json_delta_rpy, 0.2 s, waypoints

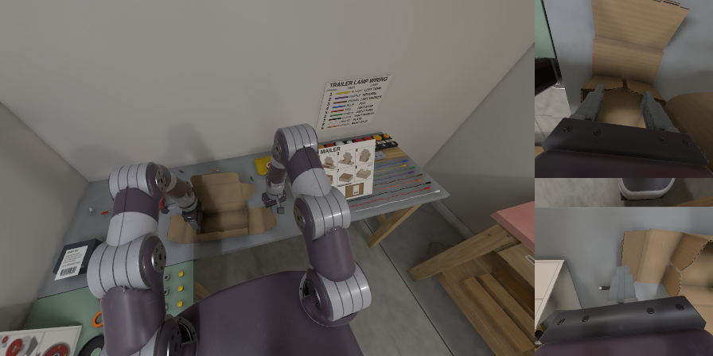R 452 -185 93, 3 1 -100, -14 99 1, 0. L 507 155 80, 2 0 -100, 99 -16 2, 66. Base. Camera 13 -24 849, 63 -19 -76, -29 -96 0

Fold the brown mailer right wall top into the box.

{"right": {"position": {"x": -3.0, "y": -31.7, "z": -47.6}, "rotation": {"roll": -0.2, "pitch": -0.4, "yaw": -13.6}}, "left": {"position": {"x": -0.7, "y": -0.6, "z": -10.4}, "rotation": {"roll": -0.3, "pitch": 0.9, "yaw": 0.2}, "grip": 0.72}, "base": {"forward": 0.1, "left": 0.3, "turn_left": 0.0}}
